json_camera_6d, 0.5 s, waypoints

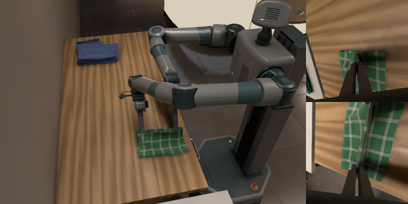R 120 137 1461, 10 97 24, -15 -22 96, 7. L -56 150 1446, 10 97 24, -14 -22 96, 8. Base. Camera 1972, 0 -73 -68
{"right": {"position": [0.120, 0.137, 1.461], "rotation": [-0.984, 0.129, -0.120, -0.147, -0.223, 0.964], "gripper": 0.007}, "left": {"position": [-0.056, 0.150, 1.446], "rotation": [-0.984, 0.132, -0.116, -0.144, -0.224, 0.964], "gripper": 0.008}, "base": [0.000, 0.000, 0.000]}

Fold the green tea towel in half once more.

{"right": {"position": [0.119, 0.137, 1.495], "rotation": [-0.984, 0.131, -0.120, -0.125, -0.028, 0.992], "gripper": 0.008}, "left": {"position": [-0.059, 0.151, 1.480], "rotation": [-0.983, 0.141, -0.118, -0.124, -0.036, 0.992], "gripper": 0.004}, "base": [0.000, 0.000, -0.001]}
